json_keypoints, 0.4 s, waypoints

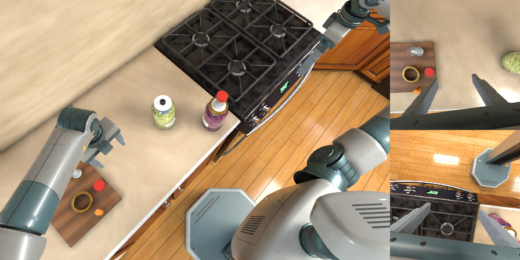R 335 -502 328, 0 0 -100, 0 100 0, 128. L 607 198 174, 0 -1 -100, 12 -99 1, 90. Base. Camera 306 179 913, 20 -31 -93, -71 -70 8
{"right": {"points": [335.1, -502.1, 448.4, 334.8, -575.7, 328.2, 334.9, -427.7, 328.7]}, "left": {"points": [606.3, 198.8, 293.8, 613.1, 143.3, 174.3, 600.1, 252.2, 173.3]}, "base": [0.0, 0.0, 0.000]}

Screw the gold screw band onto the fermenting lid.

{"right": {"points": [335.2, -501.8, 448.3, 335.0, -575.6, 328.2, 335.1, -427.6, 328.4]}, "left": {"points": [596.8, 305.3, 261.6, 634.1, 264.7, 141.7, 560.1, 345.6, 141.5]}, "base": [0.0, -0.1, 0.000]}
